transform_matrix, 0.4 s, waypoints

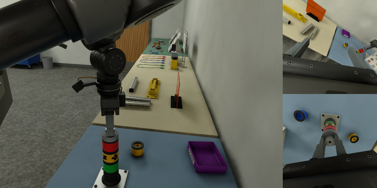R 415 -35 201, 0 0 -100, 15 99 0, 27. L 294 554 361, 83 -39 -41, -29 -91 29, 110. Base. Camera 312 -558 528, 33 87 -37, 94 -34 4
right matrix: -0.989 0.149 0.001 0.415 0.149 0.989 -0.002 -0.035 -0.002 -0.002 -1.000 0.201; gripper: 0.027
left matrix: 0.485 -0.289 0.825 0.294 0.120 -0.913 -0.390 0.554 0.866 0.289 -0.408 0.361; gripper: 0.110
base: 0.000 0.000 0.000

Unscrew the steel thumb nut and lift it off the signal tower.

right matrix: -0.694 -0.720 0.003 0.415 -0.720 0.694 0.000 -0.035 -0.002 -0.002 -1.000 0.201; gripper: 0.000
left matrix: 0.485 -0.289 0.825 0.294 0.120 -0.913 -0.390 0.554 0.866 0.289 -0.408 0.362
